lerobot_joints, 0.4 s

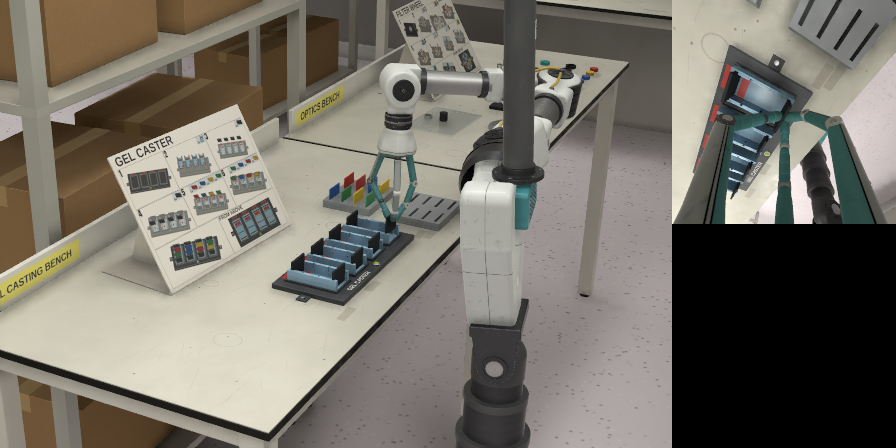R joints 80 104 -69 126 -79 92 35, 296 -398 969, 1 8 -100, -98 21 1, 0, tips 0 -9 198, 4 3 198, -3 3 199. Torso joints 311. Base. Camera -172 1802 1953, 24 -88 -41, -96 -27 1
{"j1.pos": 80.0, "j2.pos": 104.1, "j3.pos": -68.7, "j4.pos": 125.9, "j5.pos": -78.9, "j6.pos": 92.4, "j7.pos": 35.3, "grip.pos": 0, "thumb_x.pos": 0.0, "thumb_y.pos": -8.7, "thumb_z.pos": 198.0, "index_x.pos": 4.0, "index_y.pos": 3.2, "index_z.pos": 198.2, "middle_x.pos": -3.2, "middle_y.pos": 3.2, "middle_z.pos": 198.6, "t1.pos": 310.8, "forward.pos": 0.0, "left.pos": 0.0, "turn_left.pos": 0.0}

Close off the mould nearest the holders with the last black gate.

{"j1.pos": 78.6, "j2.pos": 102.1, "j3.pos": -68.8, "j4.pos": 127.5, "j5.pos": -82.3, "j6.pos": 92.8, "j7.pos": 38.6, "grip.pos": 23, "thumb_x.pos": 0.0, "thumb_y.pos": 16.8, "thumb_z.pos": 187.0, "index_x.pos": -27.0, "index_y.pos": -15.7, "index_z.pos": 179.8, "middle_x.pos": 27.0, "middle_y.pos": -15.8, "middle_z.pos": 180.2, "t1.pos": 310.8, "forward.pos": 0.1, "left.pos": -0.2, "turn_left.pos": 0.0}
